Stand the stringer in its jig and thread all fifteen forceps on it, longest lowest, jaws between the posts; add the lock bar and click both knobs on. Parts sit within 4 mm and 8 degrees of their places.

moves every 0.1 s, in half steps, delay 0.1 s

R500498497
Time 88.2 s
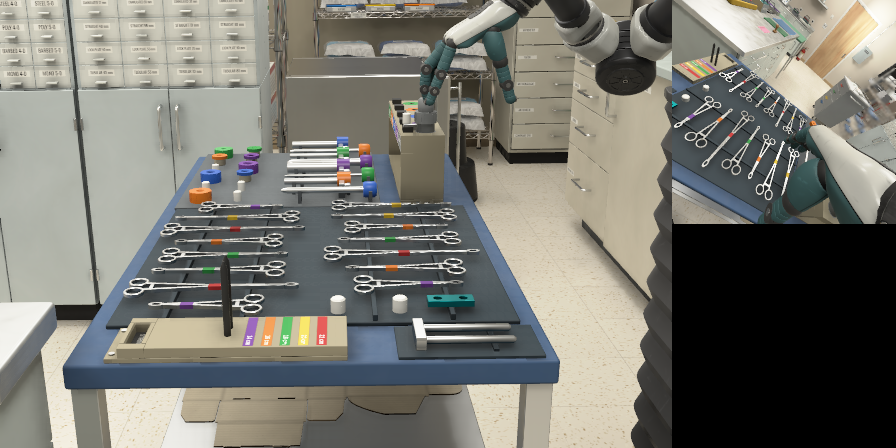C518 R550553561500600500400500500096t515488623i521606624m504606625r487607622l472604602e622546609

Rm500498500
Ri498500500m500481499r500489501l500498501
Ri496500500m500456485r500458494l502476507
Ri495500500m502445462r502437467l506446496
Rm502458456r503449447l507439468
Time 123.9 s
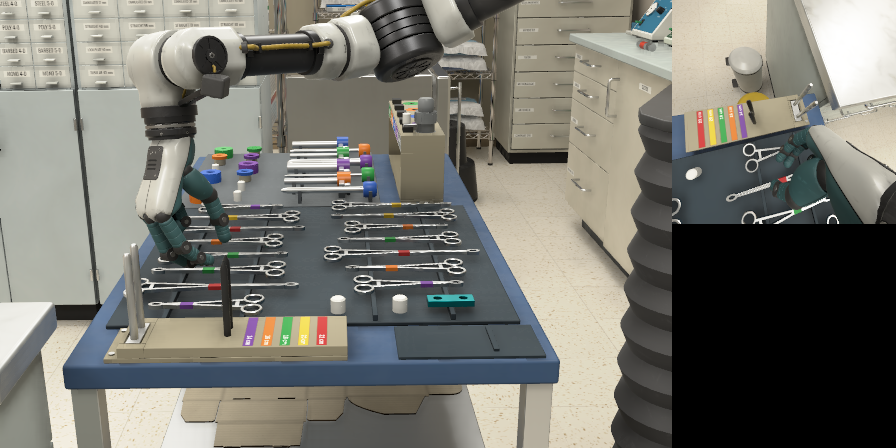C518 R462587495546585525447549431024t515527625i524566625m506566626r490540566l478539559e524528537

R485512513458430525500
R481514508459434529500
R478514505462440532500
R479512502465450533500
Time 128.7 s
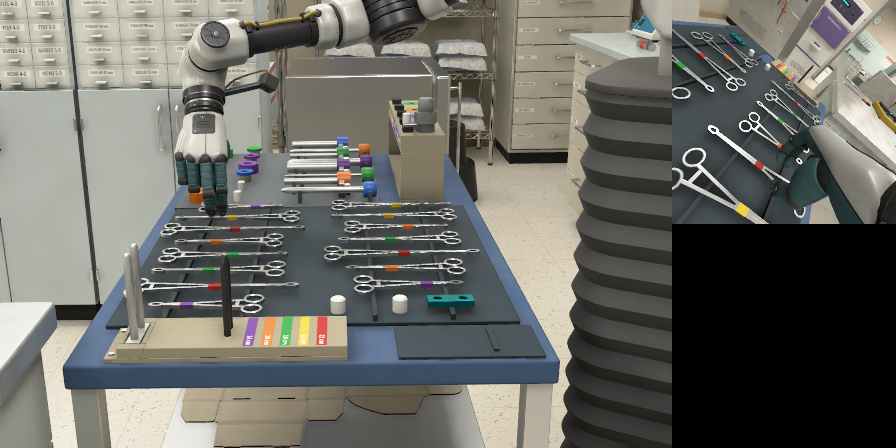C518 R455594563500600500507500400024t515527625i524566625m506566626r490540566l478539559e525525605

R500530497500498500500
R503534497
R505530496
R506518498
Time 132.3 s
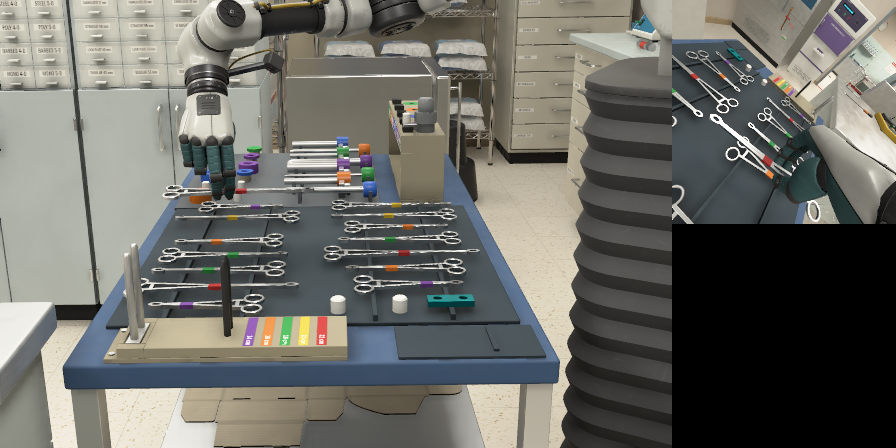C518 R459584552500600500512500401008t516536624i524558625m507558626r491541558l479540552e525522608

R525438440500494500500
R517462462
R510480484r500501499l500501499
R505490493
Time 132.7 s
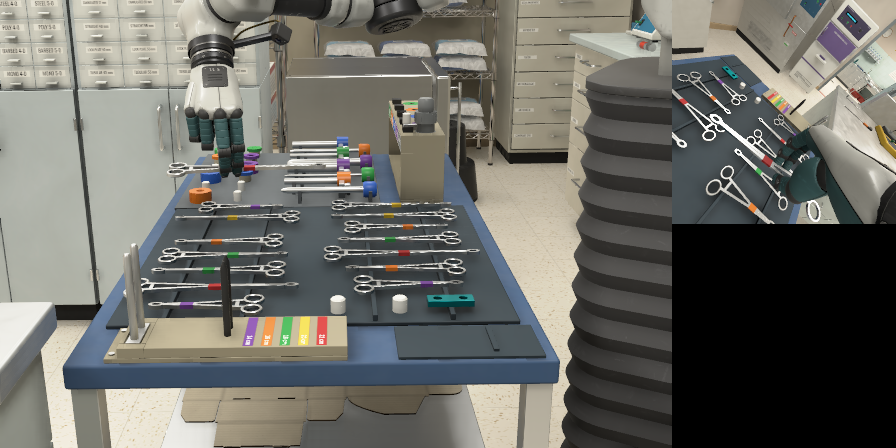C518 R464572539500600500516500401008t516536624i524558625m507558626r490542557l478541551e524521606

hold
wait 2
R503496500500498500500
B501500500
B505503499
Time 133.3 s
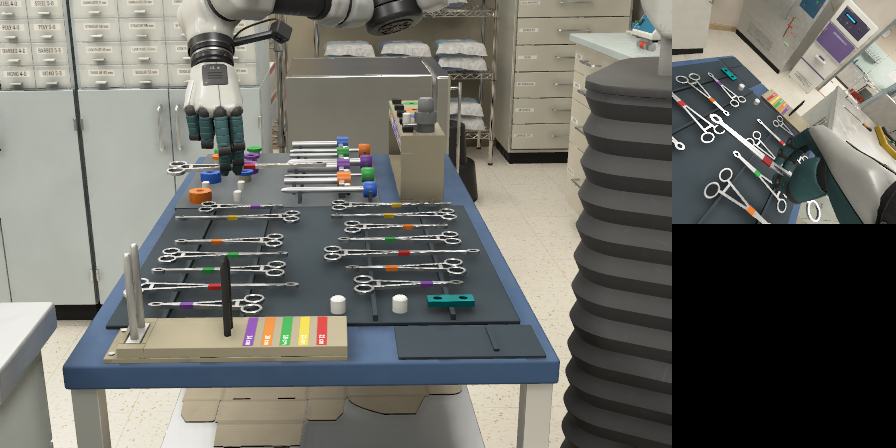C518 R464572539500600500516500401008t516536624i524558625m507558626r490542556l478542551e524521606

B514509496
R505498496 B525516493
B535523490
B542527489
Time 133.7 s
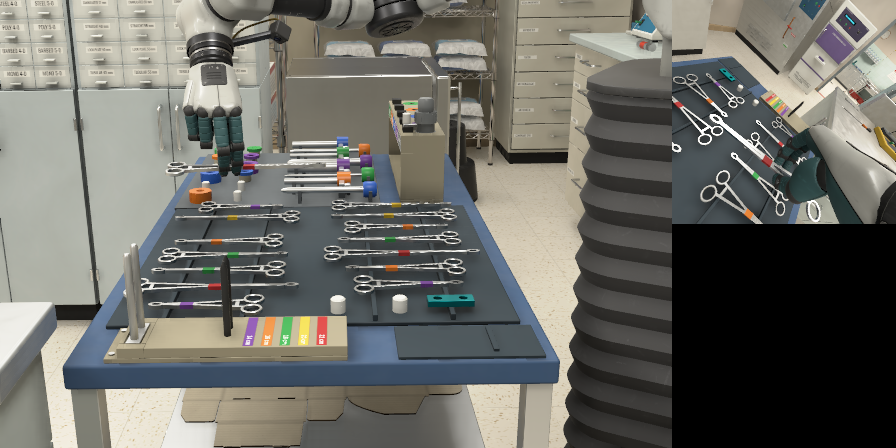C518 R464572537500600499516499401008t516536624i524558625m507558626r490542556l478542551e525521601

B546530488
B548531487
B546529488
B543527489
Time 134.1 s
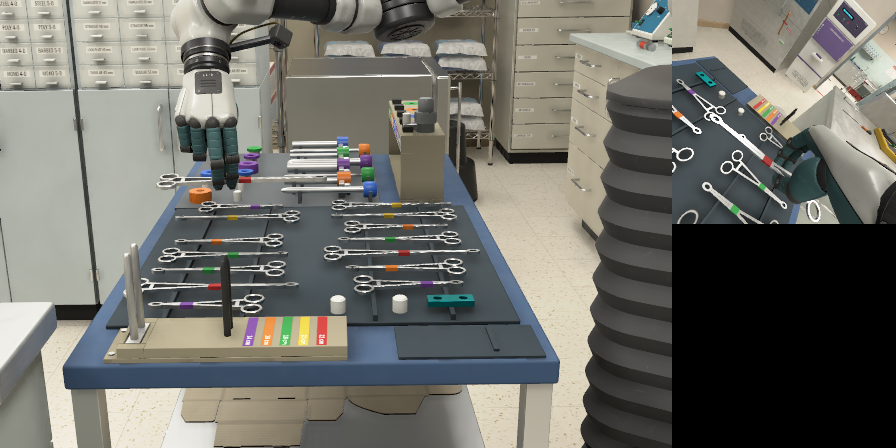C518 R464572518500600500512500401008t516536624i524558625m507558626r490542556l478542551e527521583

B537523490
B528518492
B518512495
B508505498
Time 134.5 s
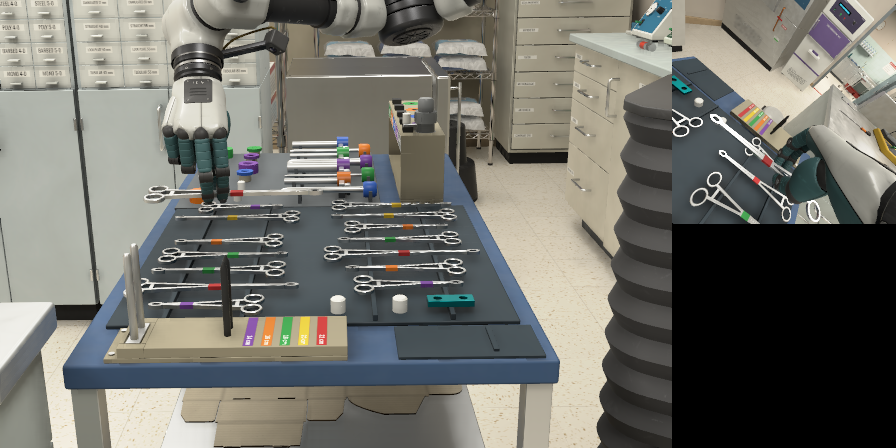C518 R463572505500600500509500400008t516536624i524558625m507558626r490542556l478542551e528521568

hold
hold
hold
hold
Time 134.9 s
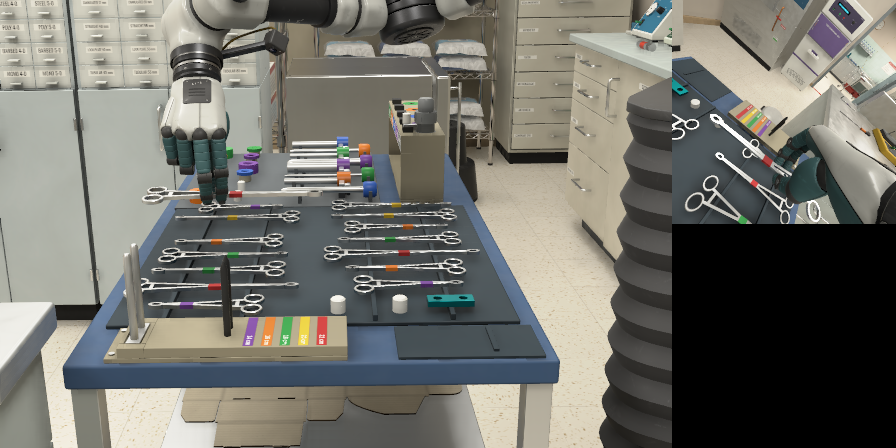C518 R463572505500600500509500400008t516536624i524558625m507558626r490542556l478542551e528521566

hold
hold
hold
hold
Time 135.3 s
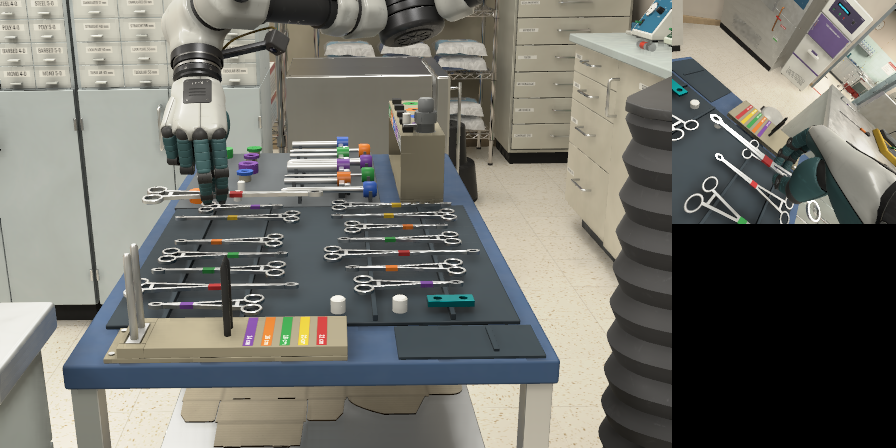C518 R463572504500600500509500400008t516536624i524558625m507558626r490542556l478542551e528521566

hold
hold
hold
hold
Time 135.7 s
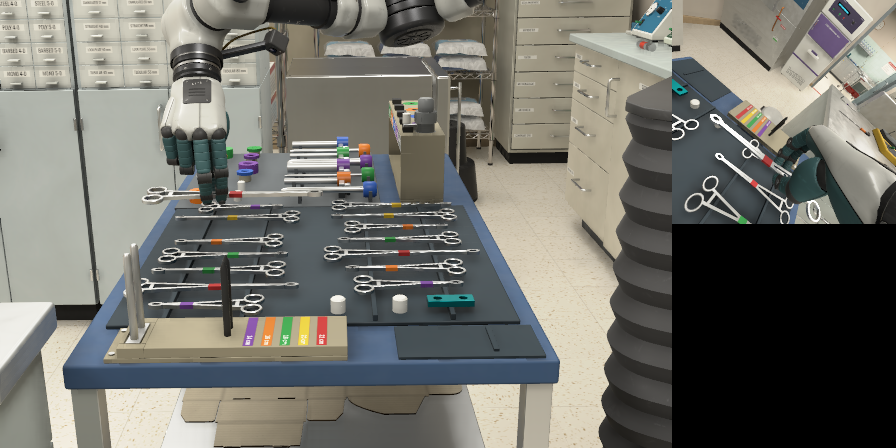C518 R463572504500600500509500400008t516536624i524558625m507558626r490542556l478542551e528521566

hold
R505494493
R506492485
R506490464500502500500
R505490441t500515495i498492497m499490495r500501500
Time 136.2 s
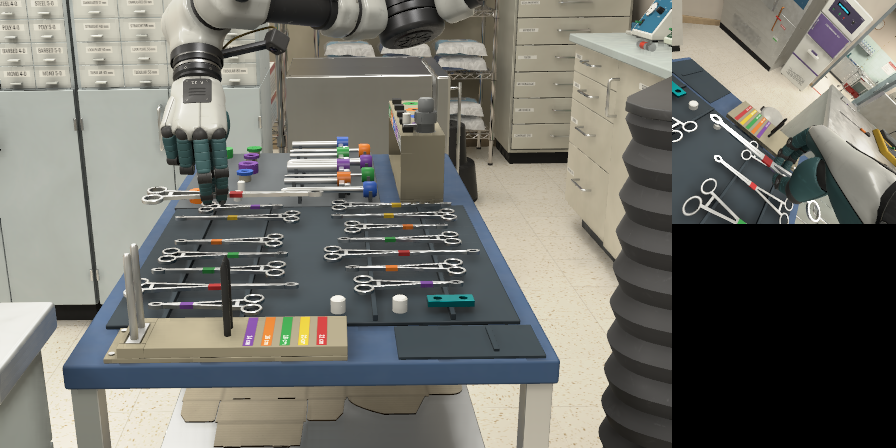C518 R463571502500600500509500400008t516536624i524558625m507558626r490542556l478542551e528522565

R501488415
R501486399
R501486389
R503488392
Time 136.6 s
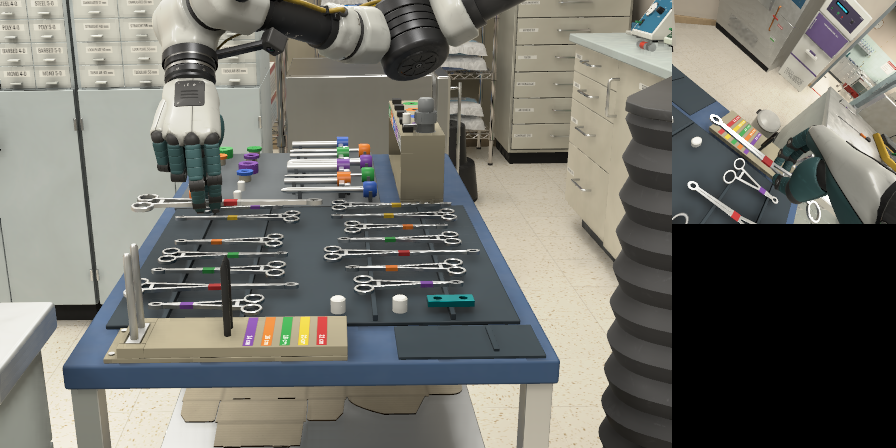C518 R463570487500600500508500400008t515535624i524558625m506558625r490543556l478542551e528530552

R503502408501502502500
R503520426
R502548456
R503568479
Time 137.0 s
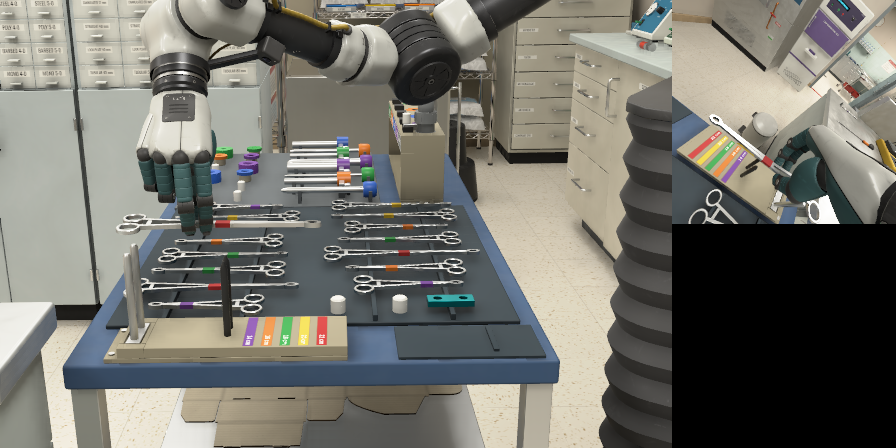C518 R463572470500600501507501400008t515535624i524558625m506558625r490543556l478542551e528535532

R503586495
R504588502498500501500
R504584502
R504572502
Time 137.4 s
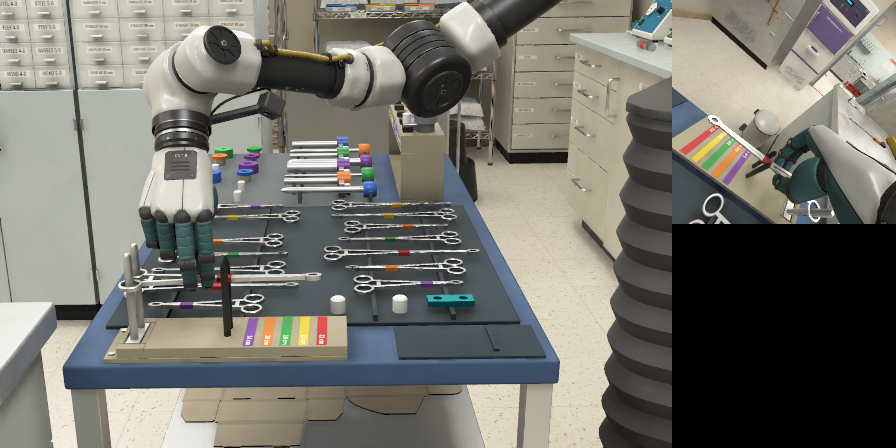C518 R463588469500600500507500400008t515535624i523557625m506558625r490543556l478542551e531538526

R504554499
R504536502
R504518502
hold
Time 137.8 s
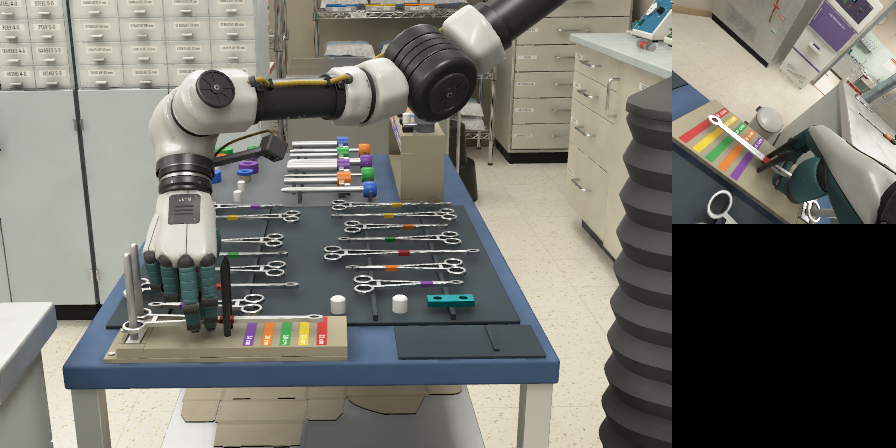C518 R463599469500600500507500400008t515535624i523557625m506558625r490543556l478542551e532539522

hold
R503494500
hold
Rt501516495i499494498
hold
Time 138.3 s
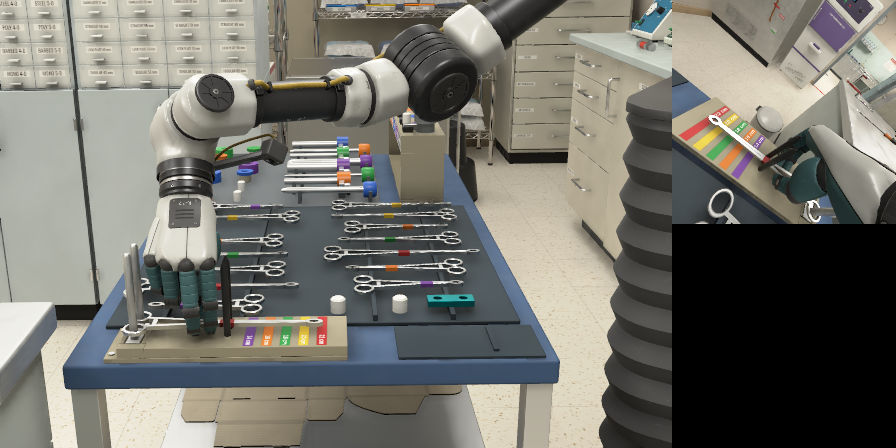C518 R463599469500600500507500400008t515535624i523557625m506558625r490543556l478542551e532539522

hold
R504496502
R503496503
hold
hold
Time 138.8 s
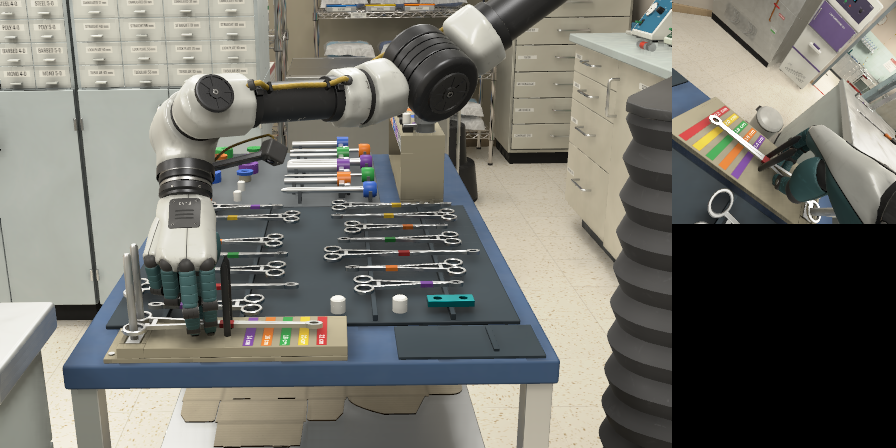C518 R463599469500600500507500400008t515535624i524558625m506558625r490543556l478542551e532539522

hold
Rt501512496i499495498m499493497
Rt500504499i500498500m500498499
Rt500499500i500501500m500501500
R504492499t500497500i500503500m500503500
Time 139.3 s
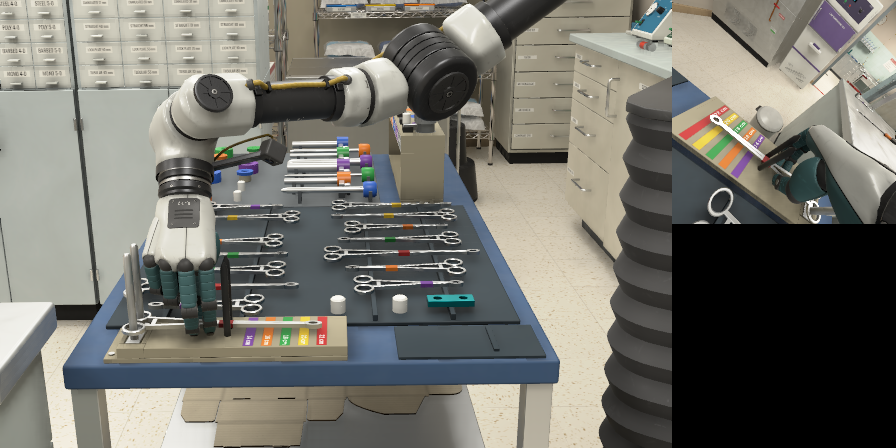C518 R463599469500600500507500400008t515535625i524558625m506558626r490543556l478542551e532539522

R504488499t500495500i500505500m500505500
R506478500t500493499i500508500m500508499r500498503l500498503
R504458502t500495500i500505500m500506500r500497504
R503430503i500503500m500503500r500498506l501498506
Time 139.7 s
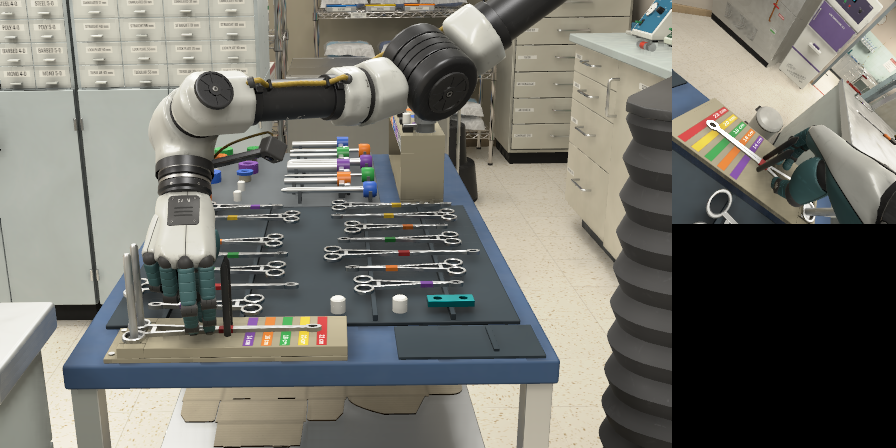C518 R463598469500600500507500400019t515530625i524563625m506563625r490542557l478542551e532539522

R502404506l501499503
R503394516
R500414540500502500500r500500502l500500502
R496448566500504500500t500501500r500500502
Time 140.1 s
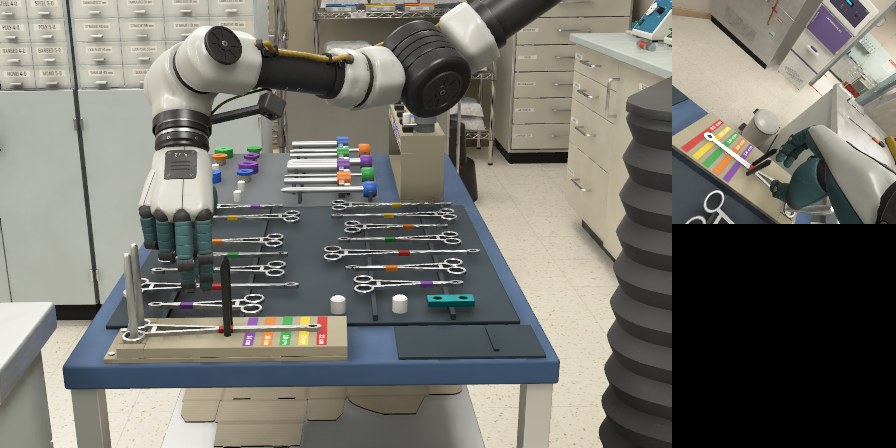C518 R463583470499600500507500400025t515527625i524566625m506566625r490540562l479540556e530538528

R493492597r500500502
R490520618500504500500r500500502l500500502
R489538630499506498500r500500502
R487544634499506498500
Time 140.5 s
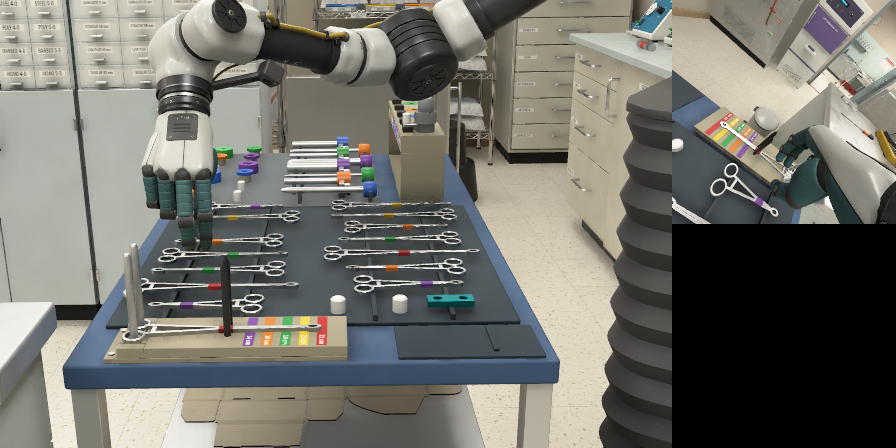C518 R461578482499600500505500400024t515527625i524566625m506566625r490540564l478540558e529535544

R489544632500506500500
R489542630500506500500
R491536613
R493530595500504500500
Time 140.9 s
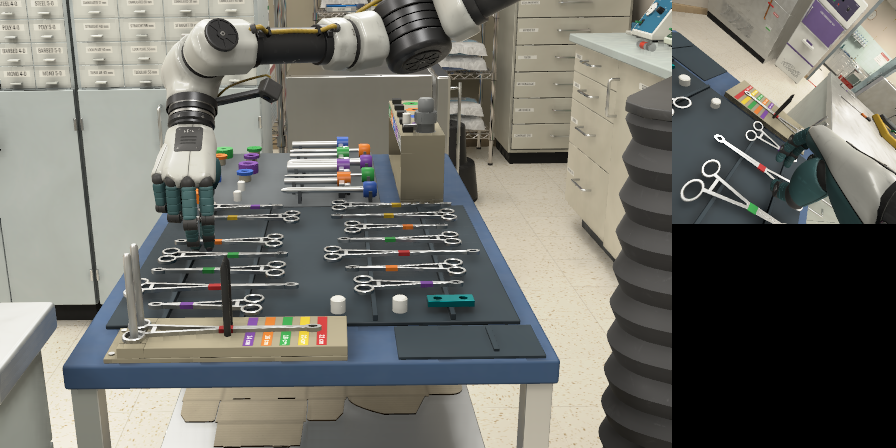C518 R459587507500600500502500400024t515528625i524566625m506566625r490540566l478539559e530529561

R498520562
R501510536
R502500512
hold
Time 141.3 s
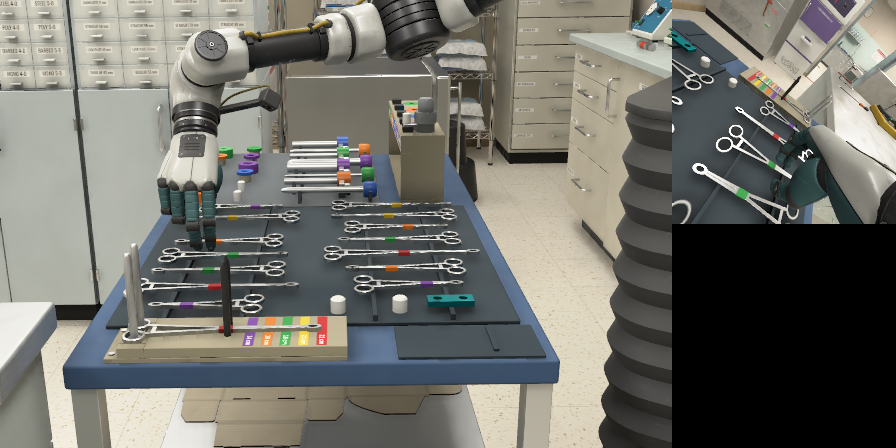C518 R457593523500600499499499400024t515528625i524566625m506566625r490540566l478539559e530526565

hold
hold
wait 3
R504498499
hold
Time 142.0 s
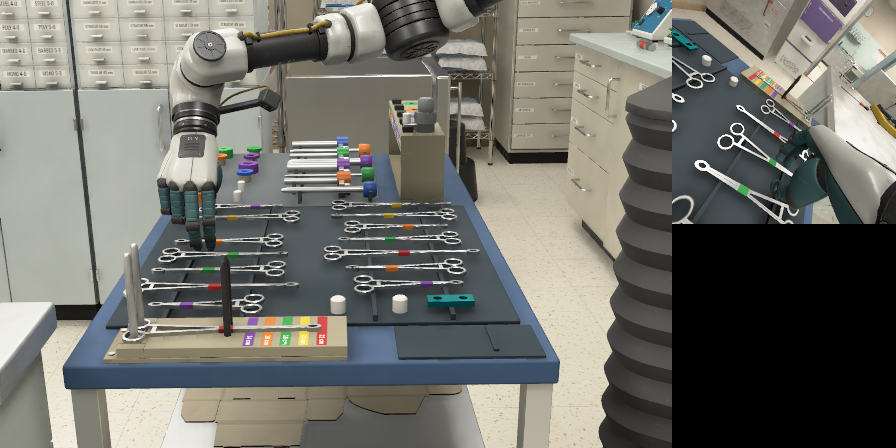C518 R456593524500600500499500400024t515528625i524566625m506566625r490540566l478539559e530526565

R504496499
hold
hold
B502501505
B507502518
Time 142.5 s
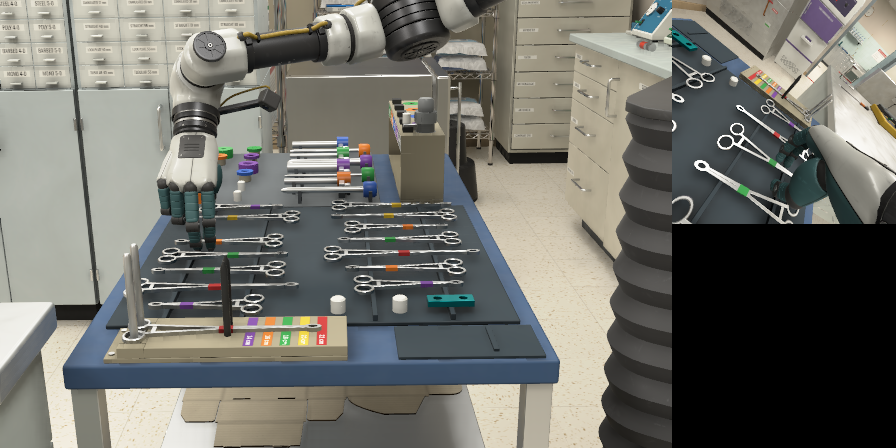C518 R456593524500600500500500400024t515528625i524566625m506566625r490540566l478539559e530526565

B512504532
B513504535
B509503524
hold
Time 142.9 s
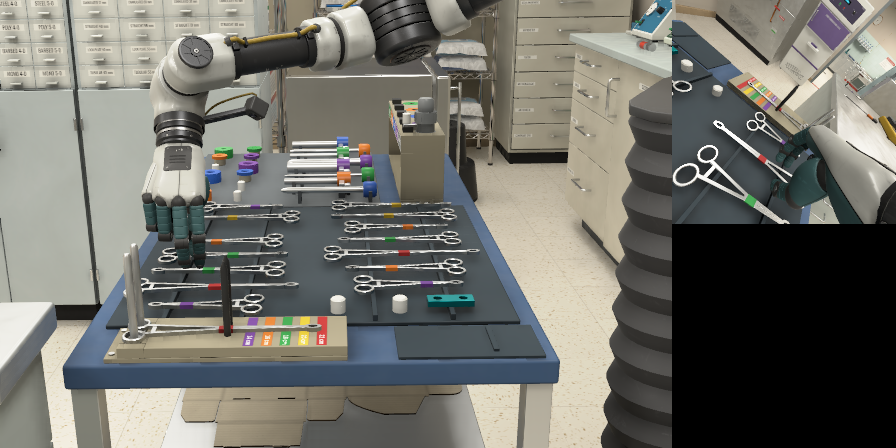C518 R455593507500600500507500400024t515528625i524566625m506566625r490540566l478539559e525526553

hold
hold
hold
hold
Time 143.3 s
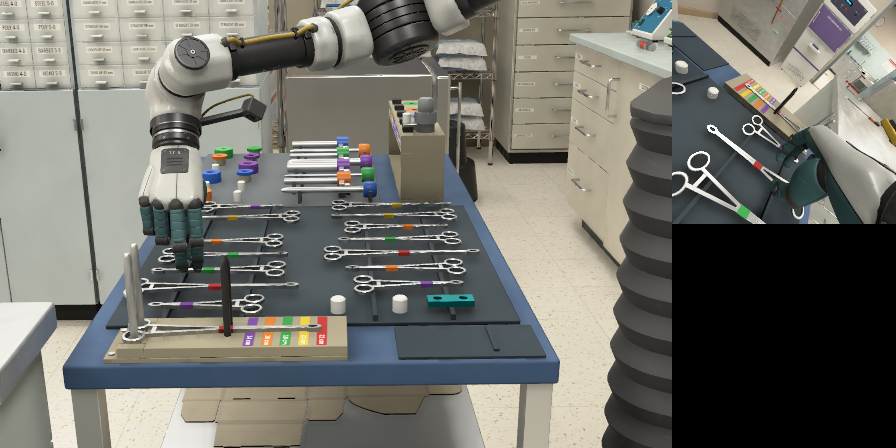C518 R455593504500600500508500400024t515528625i524566625m506566625r490540566l478539559e524526551

hold
hold
hold
hold
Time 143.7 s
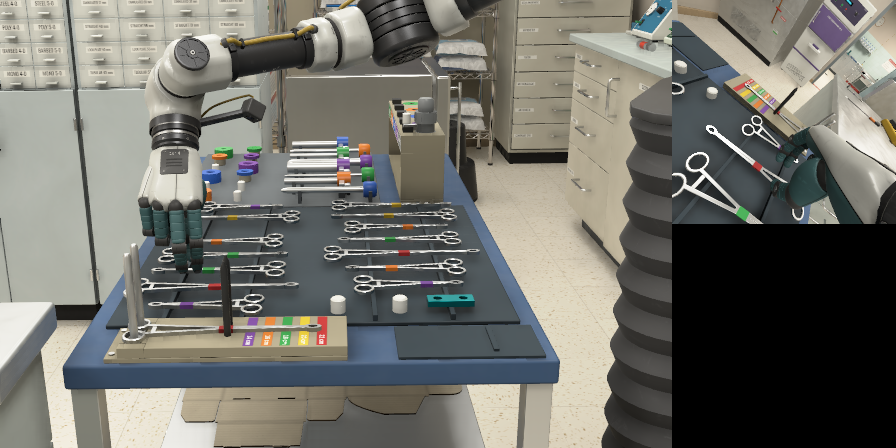C518 R455593503500600500508500400024t515528625i524566625m506566625r490540566l478539559e524526550

hold
hold
hold
hold
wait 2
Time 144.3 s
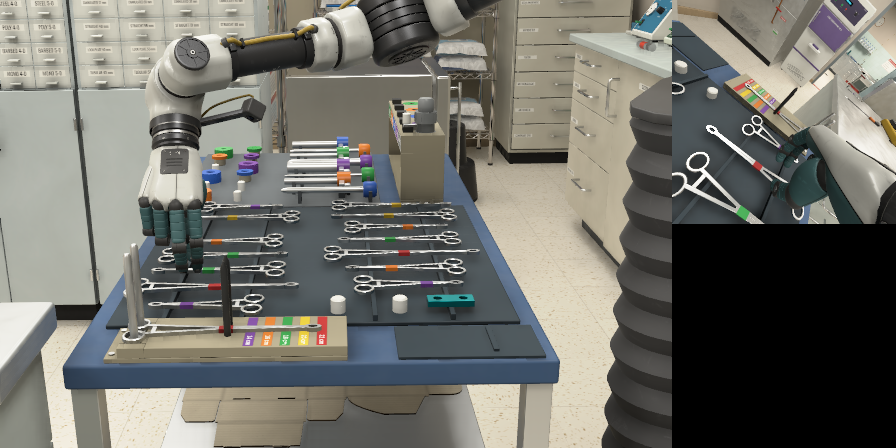C518 R455593504500600500508500400024t515528625i524566625m506566625r490540566l478539559e524526550

R504500499
R504506499
R506520498
R504530499
R504534499
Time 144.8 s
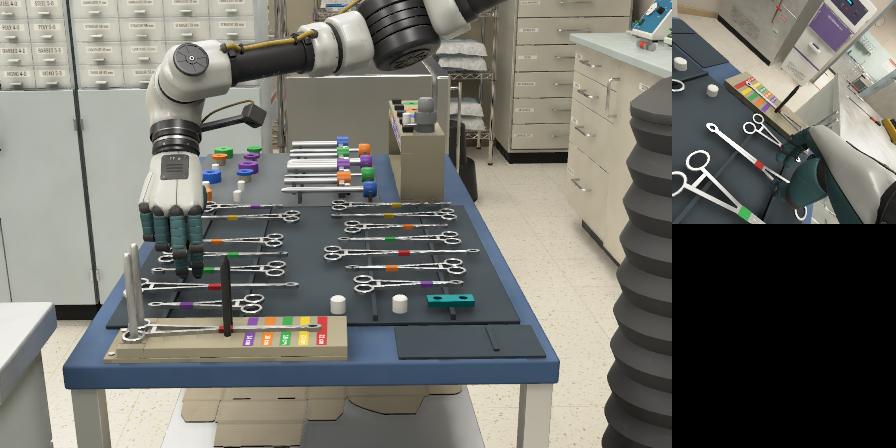C518 R455596503500600500508500400024t515528625i524566625m506566625r490540566l478539559e524527549

R504530499
R504520499
R504510499
hold
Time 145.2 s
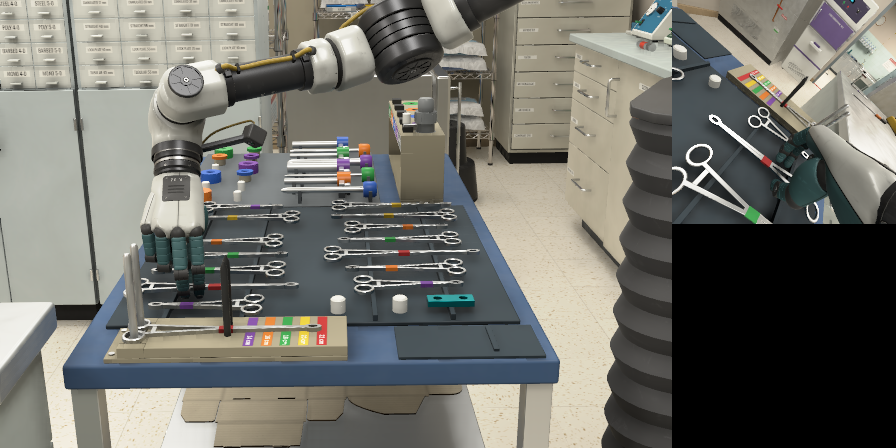C518 R455602503500600500508500400024t515528625i524566625m506566625r490540566l478539559e524531544

R506496500
hold
hold
hold
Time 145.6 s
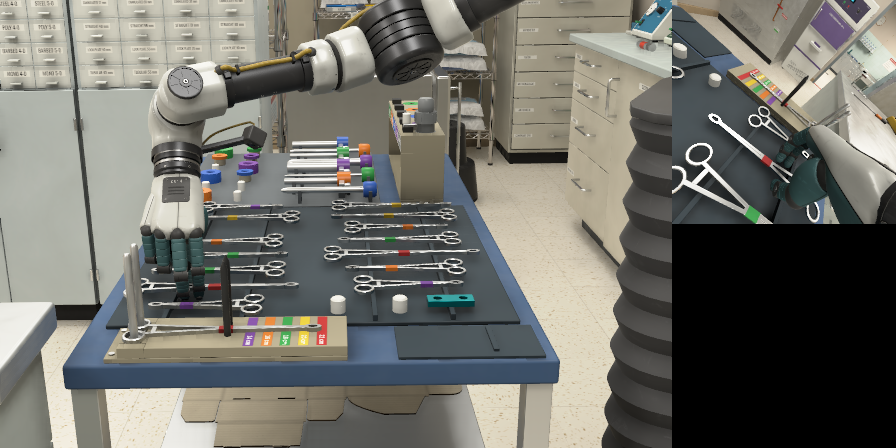C518 R455602503500600500508500400024t515528625i524566625m506566625r490540566l478539559e524531543

Rt500506500i500496500m500495500
hold
Ri500496500m500495500
Rt500505500i500496500m500495500
Rt500505500i500496500m500495500
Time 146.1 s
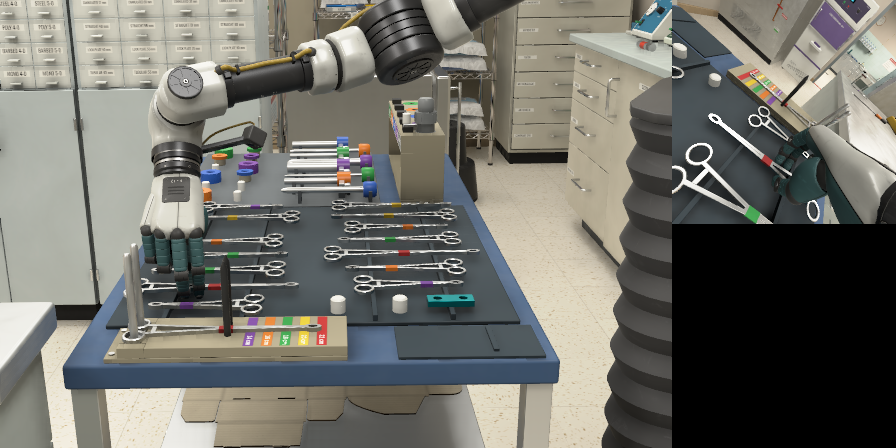C518 R454602503500600500508500400013t515533625i524562625m506561625r490540566l478539559e524531543

Rt500505500i500495500m500494500
Rt500500499i500495500m500500499
Rt500507498i499499499m500497498
Rt501514495i499497498m500495497r500500498l501500498
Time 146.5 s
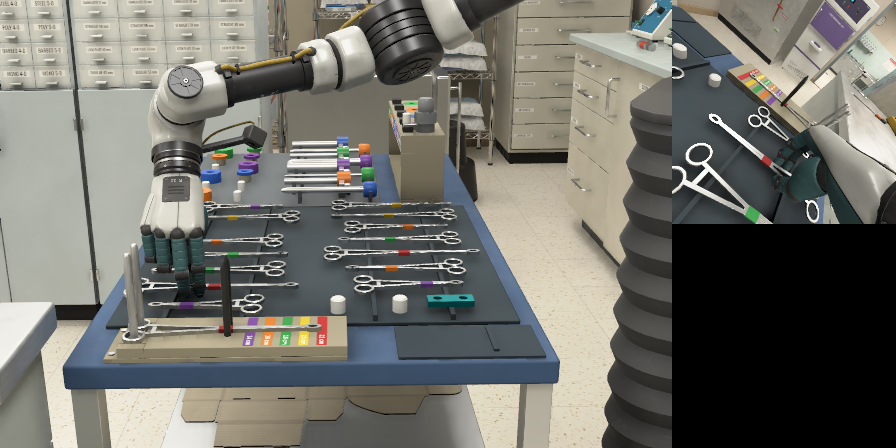C518 R455602503500600500508500400010t515533625i524558626m506559626r490540566l478539559e524531543

Rt502519494i499495498m499492497r500500497
Ri499493498m499491497l501500497
R504490499m499491496r500500497
R506480498r500500497l500500498
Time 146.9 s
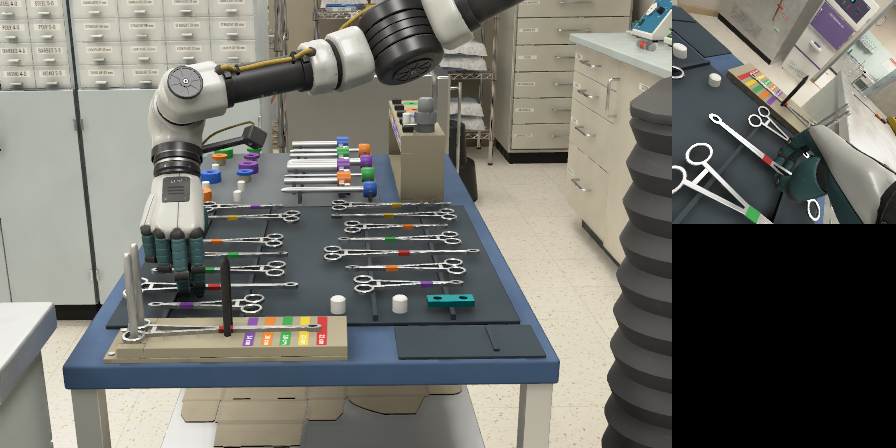C518 R455602503500600500508500400008t515536624i524559625m506559626r490540563l479540557e524531543

R505462496r500500497l500500498
R510442487500498500500r500500497l500500498
R515422474500494500500
R524408457500490500500t501516494r500501497l500501498
